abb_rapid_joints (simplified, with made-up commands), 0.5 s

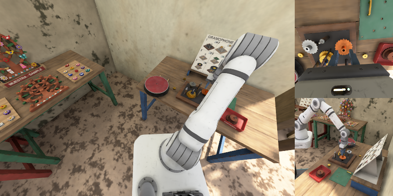R joints 40 41 90 0 49 -3, 516 -377 127, -1 1 -100, -60 -80 0, 34. Torso joints 539. Base. Camera -3 147 741, 58 -2 -81, -4 -100 0
MoveAbsJ [39.6,40.9,90.4,0.0,49.1,-2.8], v10, fine, tool0;
g_MoveTo 33.5;
Set_torso [539.1];
Set_base [0.0,0.0,0.0];

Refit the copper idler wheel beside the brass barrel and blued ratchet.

MoveAbsJ [39.6,42.7,90.8,0.0,46.9,-2.7], v30, fine, tool0;
Set_base [0.3,0.0,0.0];
